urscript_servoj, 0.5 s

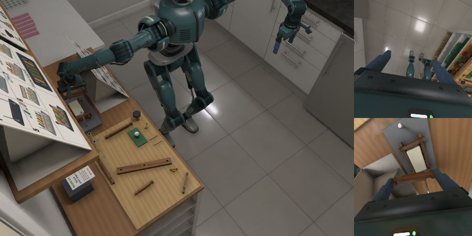R joints 133 49 83 92 51 60 -115, -35 -668 184, -16 5 -99, -28 -96 0, 103. L joints 129 26 -119 65 124 -97 32, 540 210 391, 0 0 -100, 0 -100 0, 110. Torso joints 405. Base. Camera 1082 -953 1403, -44 39 -81, 65 76 1
servoj([2.3255, 0.8582, 1.4419, 1.6031, 0.8921, 1.0450, -2.0084]) # right
rq_move(15) # right
servoj([2.2454, 0.4600, -2.0691, 1.1268, 2.1727, -1.6945, 0.5515]) # left
rq_move(0) # left
set_torso([0.405])
set_base([0.000, 0.000, 0.0000])

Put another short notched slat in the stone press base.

servoj([2.4334, 1.1335, 1.4299, 1.4896, 0.9438, 0.8580, -2.2851]) # right
rq_move(38) # right
set_base([0.000, 0.000, -0.0001])
